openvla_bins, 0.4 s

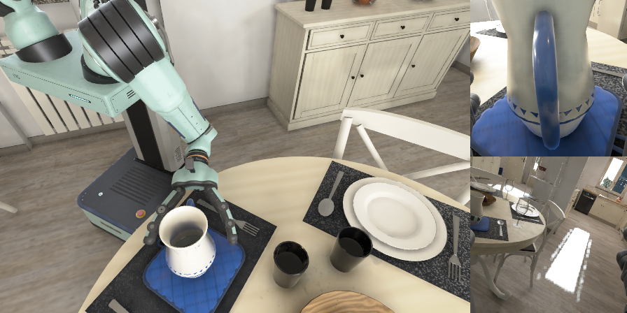R -743 -178 547, 62 60 -50, -74 23 -63, 152, tips 0 -92 177, 15 90 178, -15 90 178. L -96 174 583, 2 85 -53, -100 2 0, 152, tips 0 92 176, 15 -90 178, -15 -91 178. Camera 620, 0 -70 -71

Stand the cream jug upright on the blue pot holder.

128 128 128 128 128 128 255 128 128 128 128 128 128 128 128 128 131 72 138 151 133 133 255 128 128 128 128 128 128 128 128 128
